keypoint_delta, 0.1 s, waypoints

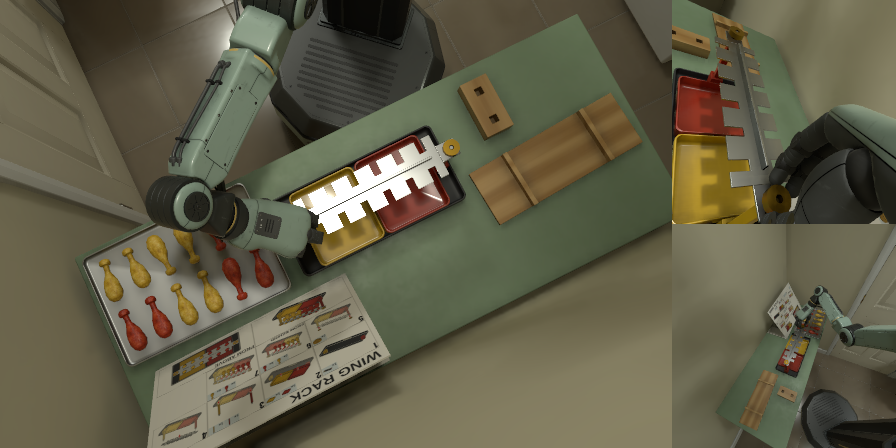R -96 1009 113, 0 100 0, 98 0 -21, 26, tips 20 34 149, 31 79 150, 8 79 150, -14 48 80. Base. Camera 2028, -1 99 12, 100 1 0

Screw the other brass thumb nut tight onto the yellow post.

R500500501518499500482499499t500505499i500497499m500497499r500500500 B500500500
